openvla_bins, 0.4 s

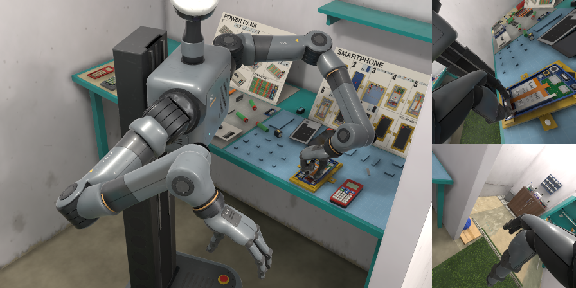R 46 233 1024, -2 82 57, 95 20 -25, 96, tips 17 -13 122, 29 106 123, 6 107 125, -18 107 121. L 312 96 1599, -2 82 57, 87 30 -40, 8, tips 16 -30 123, 25 -64 125, 6 -45 63, -13 -42 57. Base. Camera 1026, 2 -82 -57

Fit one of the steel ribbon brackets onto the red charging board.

128 128 128 128 128 128 255 128 128 128 128 128 128 128 128 128 128 128 128 128 132 131 128 128 128 0 128 128 128 128 128 128 128 128 128 128 128 128 128 128 128
